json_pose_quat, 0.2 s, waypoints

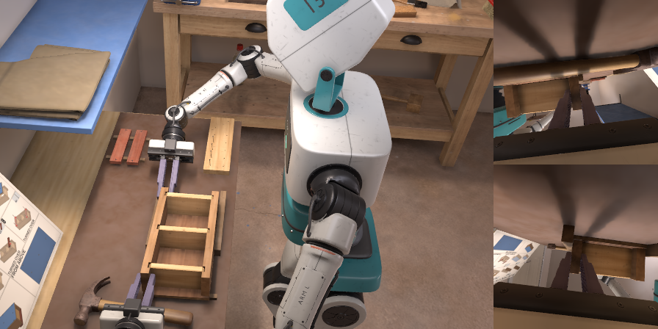R 455 -51 905, 0 94 -34, -100 0 1, 20. L 456 243 913, 0 -96 -29, 100 0 -1, 20. Base. Camera 250 1005 1974, -1 -75 -66, -100 -4 6
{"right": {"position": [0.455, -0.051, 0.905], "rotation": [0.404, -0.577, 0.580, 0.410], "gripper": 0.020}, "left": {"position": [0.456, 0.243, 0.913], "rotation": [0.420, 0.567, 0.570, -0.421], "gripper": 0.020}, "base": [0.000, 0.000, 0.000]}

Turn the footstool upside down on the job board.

{"right": {"gripper": 0.042}, "left": {"gripper": 0.042}}
